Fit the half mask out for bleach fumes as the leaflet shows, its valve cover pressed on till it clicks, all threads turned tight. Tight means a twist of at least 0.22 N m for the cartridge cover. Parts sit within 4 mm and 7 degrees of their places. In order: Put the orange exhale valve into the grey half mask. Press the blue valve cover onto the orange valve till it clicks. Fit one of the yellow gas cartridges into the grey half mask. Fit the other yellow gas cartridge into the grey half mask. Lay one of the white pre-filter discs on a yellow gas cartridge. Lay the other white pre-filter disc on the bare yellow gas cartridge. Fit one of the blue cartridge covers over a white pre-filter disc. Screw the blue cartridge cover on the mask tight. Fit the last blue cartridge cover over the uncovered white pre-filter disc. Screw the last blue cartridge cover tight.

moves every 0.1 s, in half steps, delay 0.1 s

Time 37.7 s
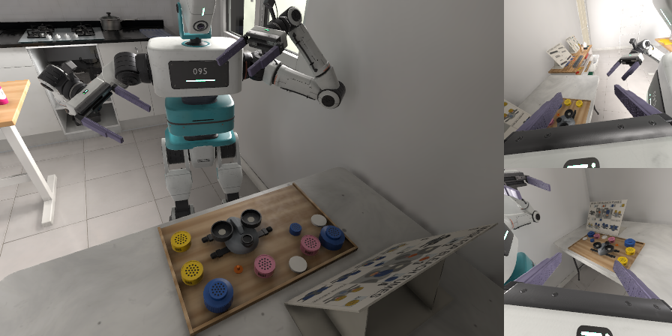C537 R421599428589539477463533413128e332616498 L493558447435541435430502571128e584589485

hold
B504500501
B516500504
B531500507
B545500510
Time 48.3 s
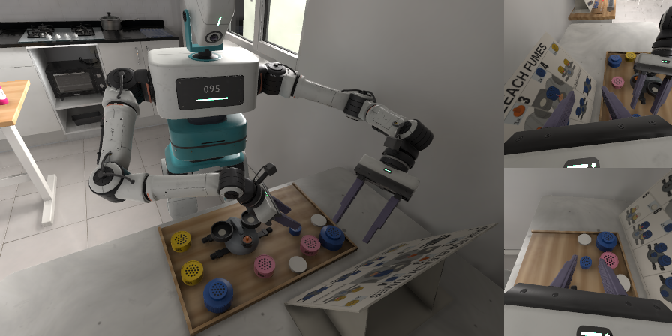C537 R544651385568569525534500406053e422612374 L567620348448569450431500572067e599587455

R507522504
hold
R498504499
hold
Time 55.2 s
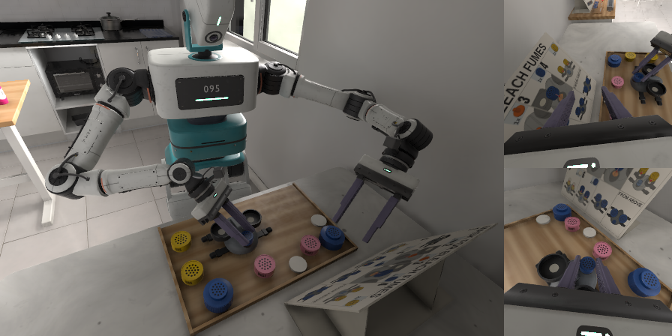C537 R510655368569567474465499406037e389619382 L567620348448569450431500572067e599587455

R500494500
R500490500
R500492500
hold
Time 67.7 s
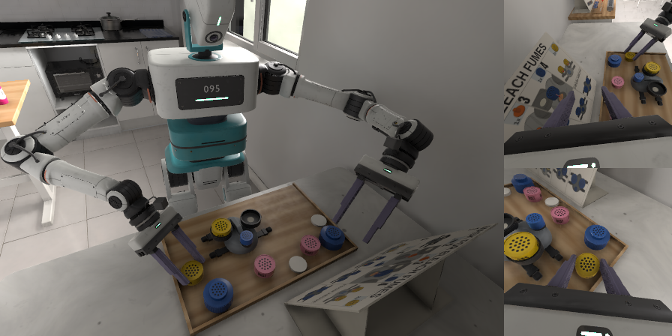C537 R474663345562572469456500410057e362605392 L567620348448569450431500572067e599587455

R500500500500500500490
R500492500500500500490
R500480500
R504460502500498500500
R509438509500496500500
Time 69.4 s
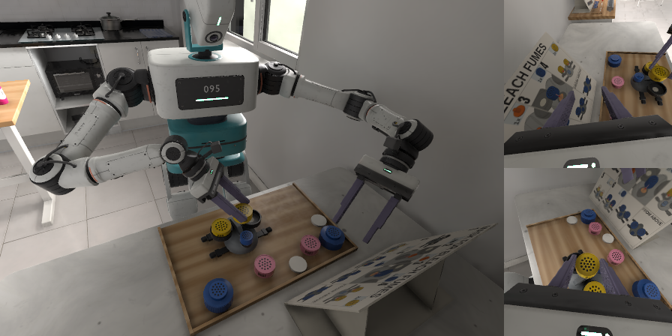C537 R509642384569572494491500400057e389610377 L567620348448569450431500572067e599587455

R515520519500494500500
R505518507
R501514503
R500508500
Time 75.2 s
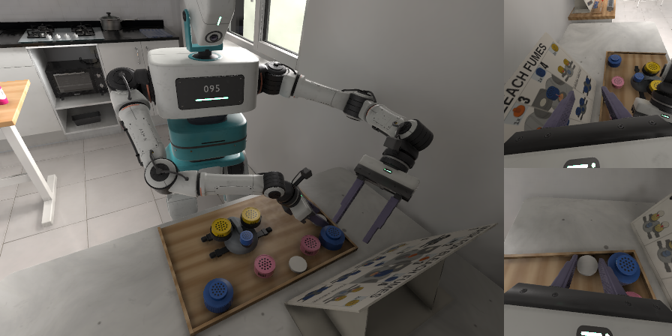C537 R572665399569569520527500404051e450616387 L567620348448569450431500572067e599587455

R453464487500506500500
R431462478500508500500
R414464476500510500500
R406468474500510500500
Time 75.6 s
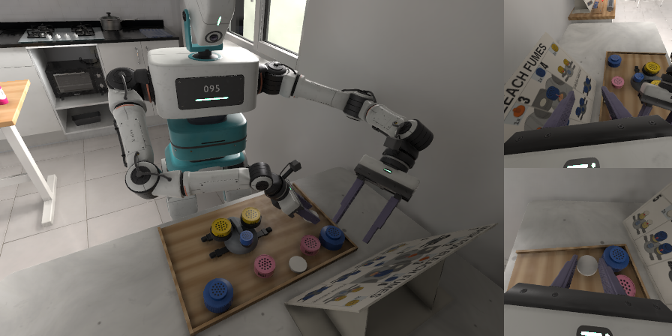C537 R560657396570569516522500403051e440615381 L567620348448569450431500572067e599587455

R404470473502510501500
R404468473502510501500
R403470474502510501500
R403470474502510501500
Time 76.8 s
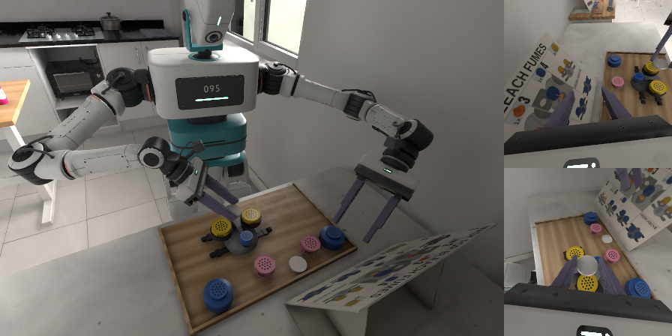C537 R497638378573569498498500400051e376603380 L567619348448569450431500572067e599587455

R471536492
R492534498
R498526499499500502500
R500516500
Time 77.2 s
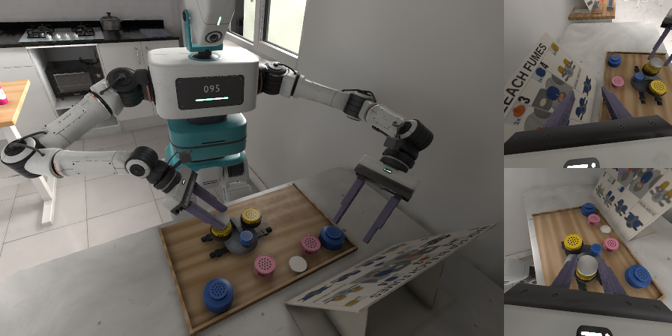C537 R491644376572569498496501400051e368603385 L567620348448569450431500572067e599587455

R500508500
hold
hold
hold
R503506499
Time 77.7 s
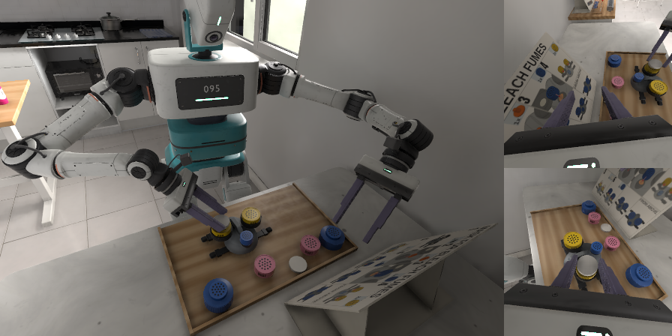C537 R491646376572569497496500400051e368604386 L567620348448569450431500572067e599587455

R503514499
R502516501
R500516500
hold
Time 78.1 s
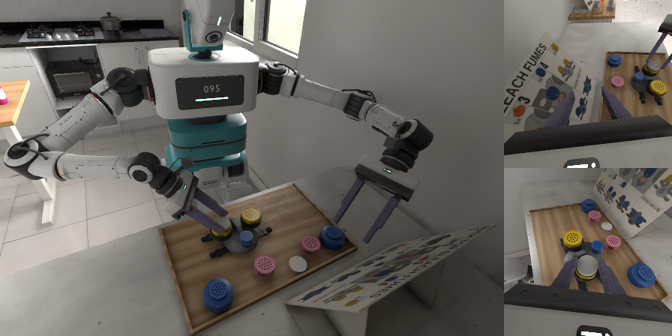C537 R491649376572569497496500400051e368605386 L567620348448569450431500572067e599587455

hold
hold
R499502502500500500509
hold
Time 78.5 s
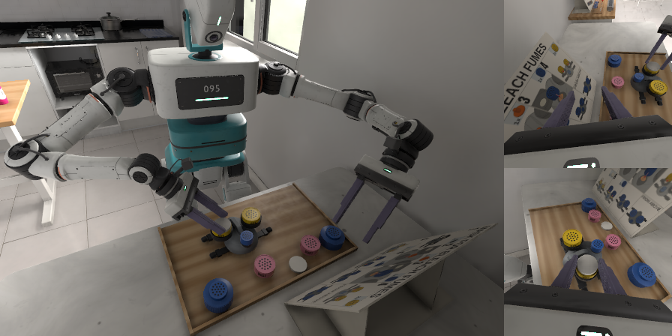C537 R491649376572569497496500400051e368605386 L567620348448569450431500572067e599587455

hold
R500502500
R501498498
R501488498 L495508502503494499500
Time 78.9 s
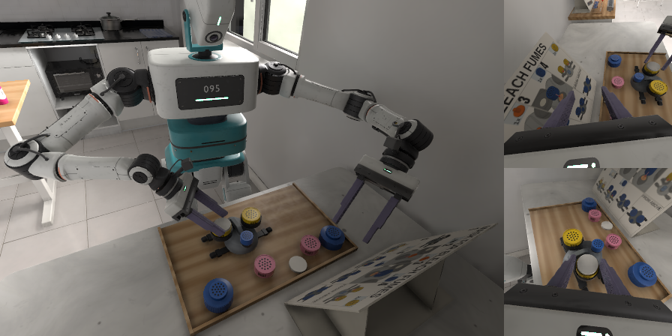C537 R491650376572569497496500400060e368605386 L567620348448569450431500572067e599587455

R497478492 L489516503503486499500
R489476469500504500500 L478532507504476497500
R482478443500510500500 L469546511506466497500
R474484424500512500500 L463556515508456497500
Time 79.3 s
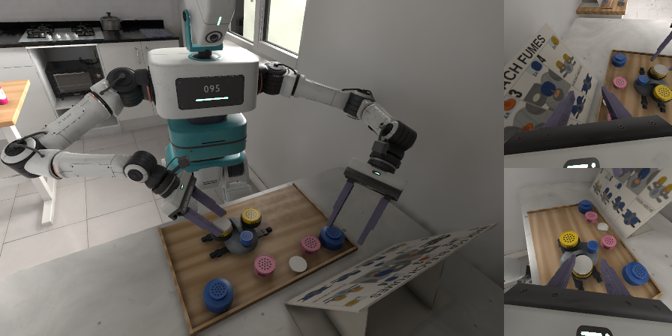C537 R490645372572569496494500400060e367603386 L564625349457572445421499562067e600587458

R471492413500514500500 L459560517508452497500
R472500416500514500500 L457562518508452497500
R476508429500510500500 L457564518510450498500
R486514457500506500500 L457564518510450498500
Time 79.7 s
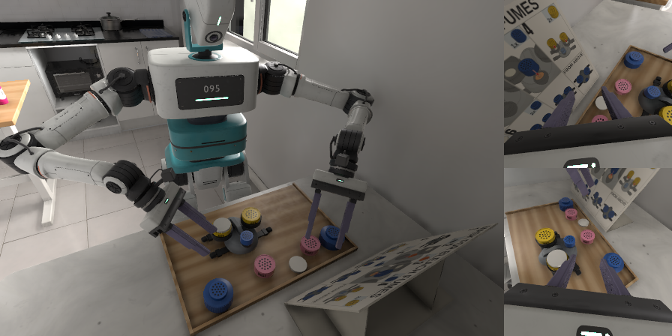C537 R484644354571569489484501401060e365600386 L554638352479576438405499531067e601588462

R496518482 L461560518508452497500
R499514497 L470552514506460497500
R498506499 L477546510504470497500
L488534505503482499500
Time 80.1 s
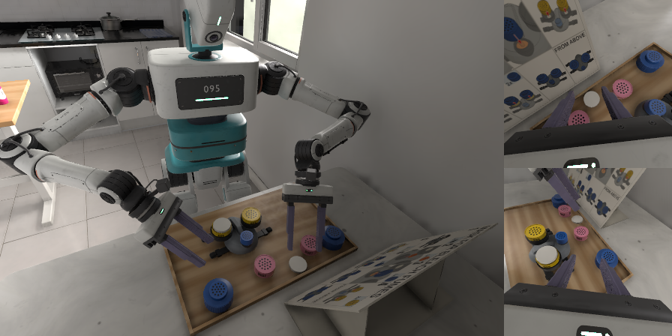C537 R483647350571569488483501402060e365601387 L546651356501580439400500499067e597595454

L498524504
L502512501
hold
hold
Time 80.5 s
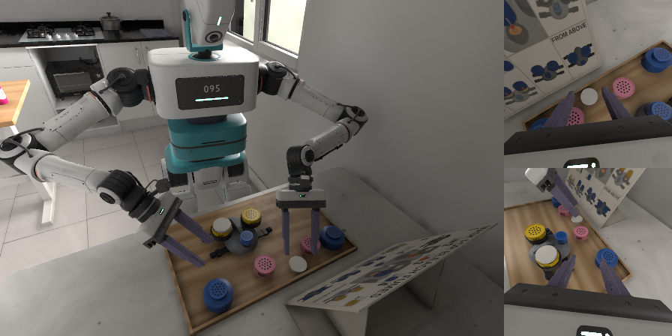C537 R482647350571569488483500402060e365601387 L545655357504580440400500493067e595599451

L500510496
L501520494
L501536489
L502546488
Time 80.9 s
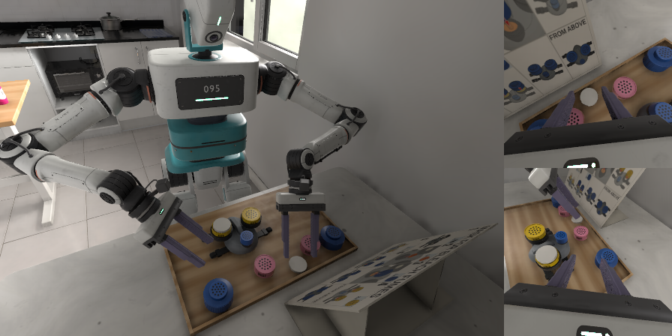C537 R482647350571569488483500402060e365601387 L546658356504580440400500493067e594600451

L500542491
L500528496
L501514498
hold
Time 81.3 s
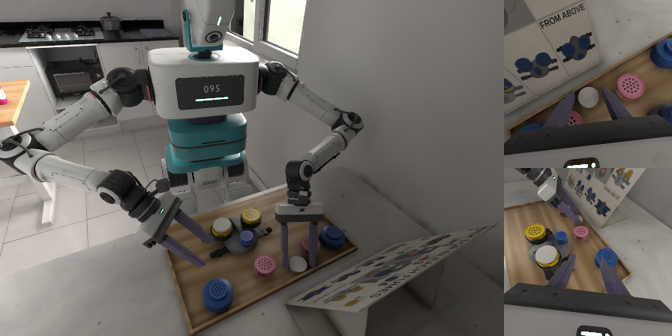C537 R482647350571569488483500402060e365601387 L546666354504580440400500494067e592604450

hold
hold
L500500500500500500482
hold
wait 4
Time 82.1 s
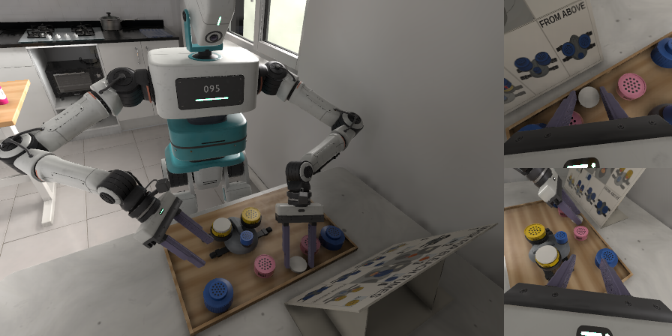C537 R482647350571569488483500402060e365601387 L546666354504580440400500494052e592604450

L498492499
L497478501
L492458507498506499500
L479436518500514500500e515466506
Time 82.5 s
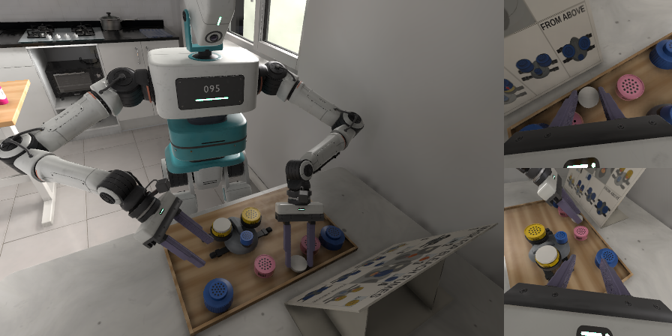C537 R482647350571569488483500402060e365601387 L546664354504580440400500494051e593603450

L462434534500526500500e519462515
L445450550500538500500e520472526
L434466558500544500500e518478527
L430474561500546500500e515478523
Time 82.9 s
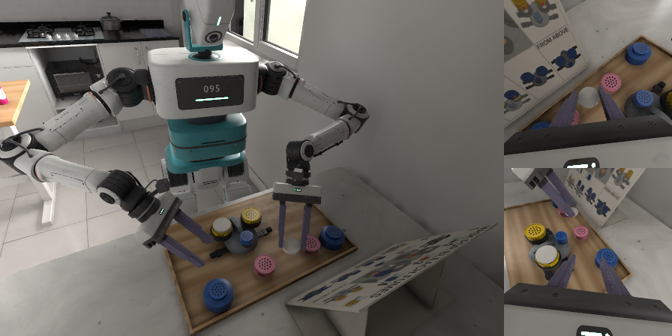C537 R482647350571569488483500402060e365601387 L538652361493580440401500512051e596597454

L431478563502546501500
L430478565502546501500
L431478563502546501500
L434480563502544501500
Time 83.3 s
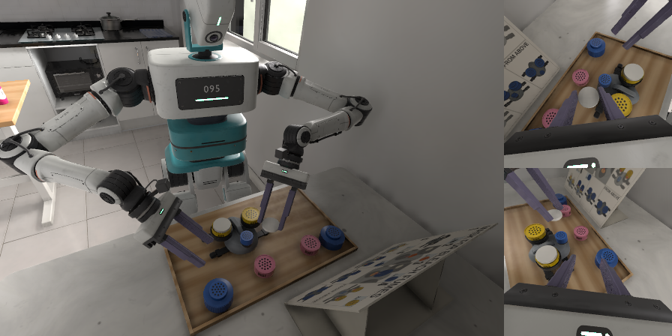C537 R482647350571569488483501402060e365601387 L522646375473580446411501546051e599593458

L446488551499536502500
L464500535499526502500
L478512520502516501500
L491518509
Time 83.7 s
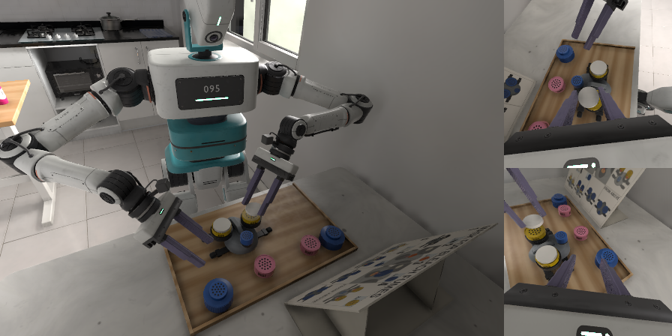C537 R482647350571569488483500402060e365601387 L511643386459580455427501568051e600592460

L497516501
L501508498
hold
hold
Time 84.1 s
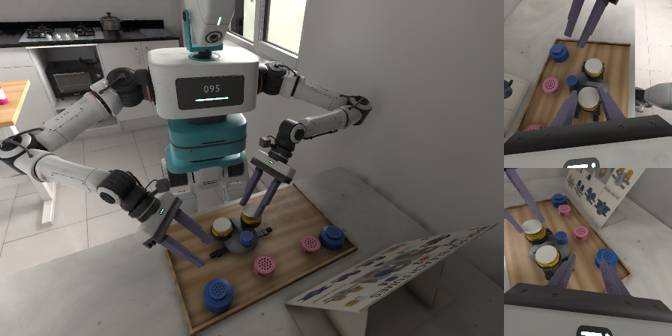C537 R482647350571569488483500402060e365601387 L510646387458580457429500570051e599593459

L502508501
L504514502
L502516501
L500514500
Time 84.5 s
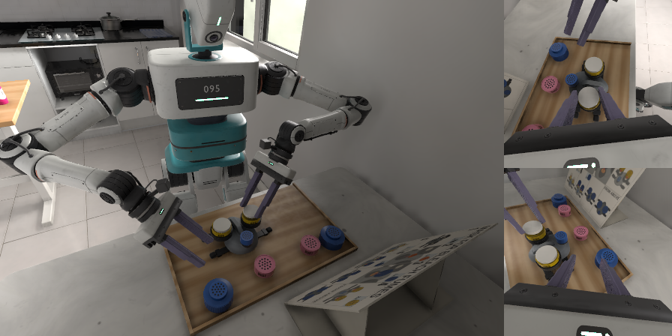C537 R482647350571569488483500402060e365601387 L510648387458580457428500570051e599594460

L499510502
hold
hold
L500504500501500498509
hold
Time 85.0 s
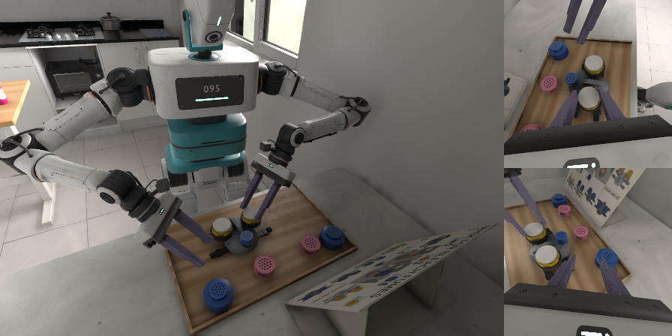C537 R482647350571569488483500402060e365601387 L510650387458580457429500570051e599594461

hold
hold
hold
hold
hold
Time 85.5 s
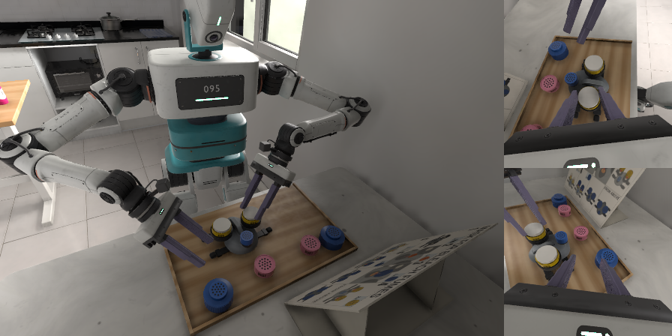C537 R482647350571569488483500402060e365601387 L510650387458580457429500570055e599594460

hold
L502496501
L502484501e504484497
Re499492497 L515470497504494500500
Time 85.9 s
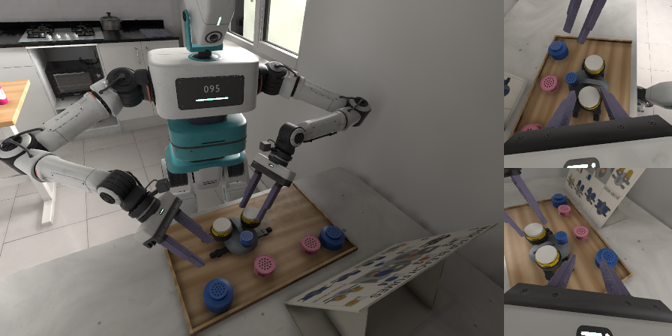C537 R482647350571569488483500402060e365601387 L510649387458580457428500570060e599594460

L539462493513482497500
L566472489519472494500
L585496488522466491500
L594512483526462493500
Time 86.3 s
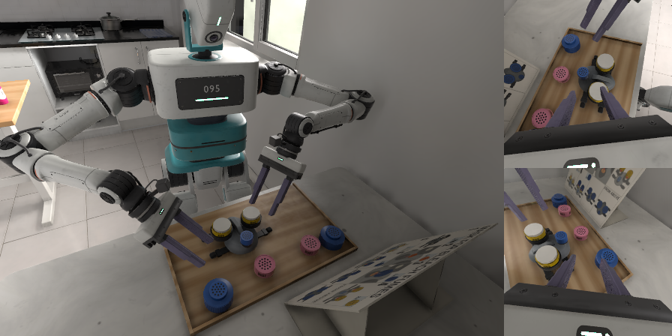C537 R482647350571569488483500402060e365600387 L521643386467585460419496558060e601588460

L596516484527460491500
L598516485527460491500
L597516487527460491500
L596514489527460491500
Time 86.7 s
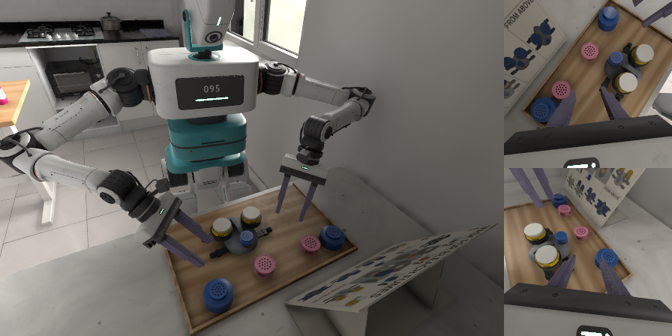C537 R482647350571569488483500402060e365600387 L542646382482594471405491529060e601586461

L594514488528460490500
L594514488528460490500e493488474
L593514490527462491500e491488470
L583514491522466491500
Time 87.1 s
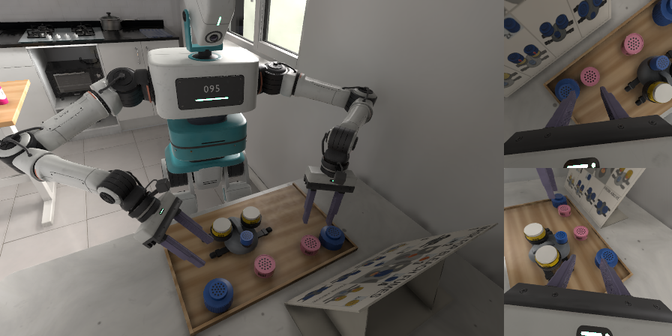C537 R482647350571569488483500402060e365600387 L563649380495599488400494498060e600584456

L565518493518472491500
L541520494512482495500
L519520498505492498500
L504516500501498498500
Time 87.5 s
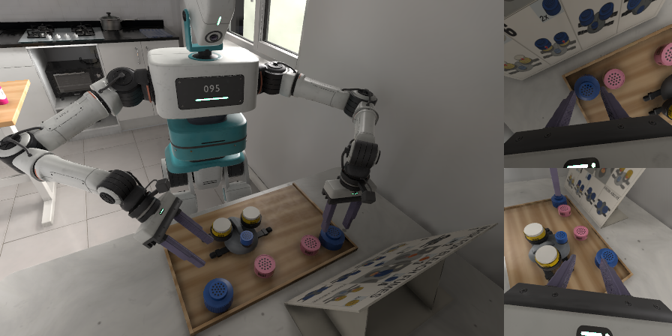C537 R482647350571569488483500402060e365600387 L575653379499600500402499479060e598584451

hold
hold
hold
hold
L500510500
